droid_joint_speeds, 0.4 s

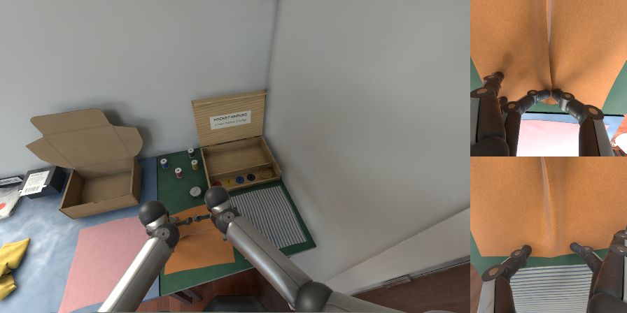R joints 11 -5 -45 83 16 -97 15, 429 45 18, 1 -5 -100, 97 23 0, 63, tips 0 -38 146, 23 101 131, 0 43 147, -23 99 132. L joints -7 13 -22 107 62 -101 -24, 378 238 16, 0 0 -100, -97 -24 0, 1, tips 0 15 142, 23 -78 145, 0 -4 141, -23 -78 145. Torso joints 846. Base. Head 0 49. Camera 128 1 790, 66 0 -76, 0 -100 0

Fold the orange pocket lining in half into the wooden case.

[0.00, 0.00, 0.00, 0.00, 0.00, 0.00, 0.00, 0.63, 0.000, 0.006, -0.001, 0.000, 0.000, 0.000, 0.000, 0.000, 0.000, 0.000, 0.000, 0.000, 0.01, 0.01, -0.01, 0.01, 0.00, -0.01, 0.01, 1.00, 0.000, -0.011, 0.000, 0.000, 0.000, 0.000, 0.000, 0.011, -0.002, 0.000, 0.000, 0.000, 0.000, 0.000, 0.000, 0.000, 0.00, 0.00]
